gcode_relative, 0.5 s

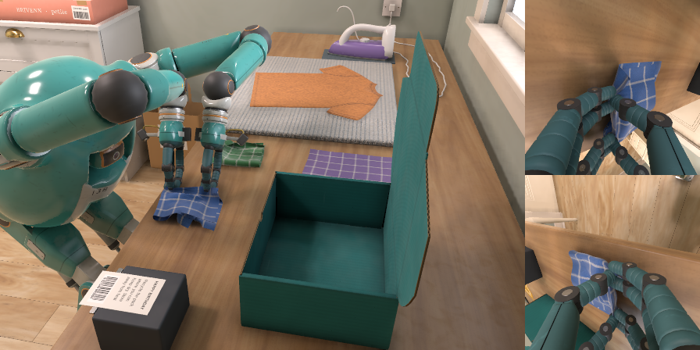R 370 -43 792, 22 -49 -84, -29 79 -54, 0, tips 0 -3 144, 12 3 147, -12 3 146. L 451 -12 791, 11 -52 -85, 27 -80 53, 0, tips 0 5 144, 12 -3 146, -12 -4 147. Base. Camera 953 -783 1382, -36 77 -53, 91 42 0

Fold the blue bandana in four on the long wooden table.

T1 G91 G1 X-0.2 Y2.2 Z21.5 A5.0 B0.9 C-1.8 S0.3
T1 M100 (thumb) 0.0 -31.1 16.2
T1 M100 (index) 0.0 29.6 11.8
T1 M100 (middle) 0.0 28.2 11.2
T2 G91 G1 X0.2 Y0.8 Z1.2
